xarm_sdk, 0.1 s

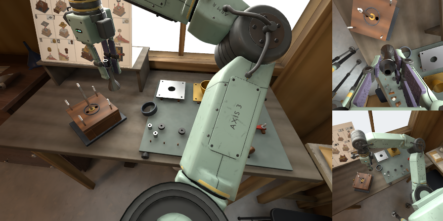R 586 227 245, -1 -1 -100, 95 -33 0, 26. Base. Camera 234 10 486, 66 9 -75, 13 -99 0
arm.set_servo_cartesian([586.1, 227.4, 244.6, -179.8, 0.4, 70.9])
arm.set_gripper_position(185)
base.move(0.0, 0.0, 0.0)

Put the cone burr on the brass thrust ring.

arm.set_servo_cartesian([574.9, 277.5, 269.7, -180.2, 0.2, 73.4])
arm.set_gripper_position(2)
base.move(-0.1, 0.1, 0.0)
